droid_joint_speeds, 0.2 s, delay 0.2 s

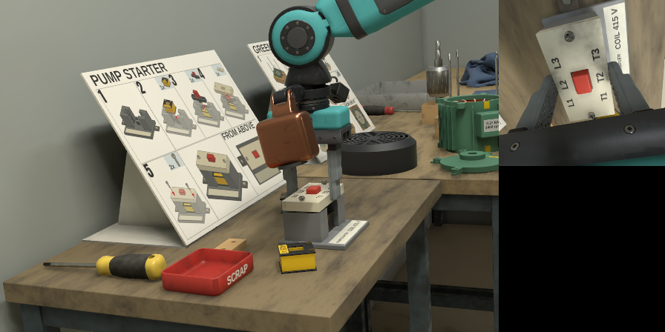R joints 0 7 106 0 67 -77, 700 0 829, 0 0 -100, -97 22 0, 55. Camera 544 1021 1090, 23 -95 -21, -97 -22 -9

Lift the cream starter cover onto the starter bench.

[0.07, 0.20, -0.38, 0.00, 0.18, -0.07, 0.58]
